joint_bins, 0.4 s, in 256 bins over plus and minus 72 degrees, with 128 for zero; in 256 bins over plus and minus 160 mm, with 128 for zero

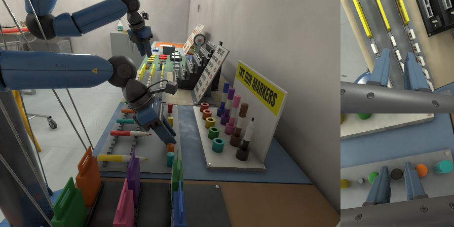R joints -24 -10 96 -16 -55 -150, 468 -97 34, 57 0 -82, 0 -100 0, 27. L joints 20 -18 130 -16 -92 -144, 347 380 173, 22 38 -90, 87 -50 0, 27. Torso joints 802. Base. Camera 453 -544 346, 2 88 -47, 100 0 5

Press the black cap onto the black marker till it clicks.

128 128 126 128 129 129 0 128 128 128 128 128 128 73 128 128 128 128
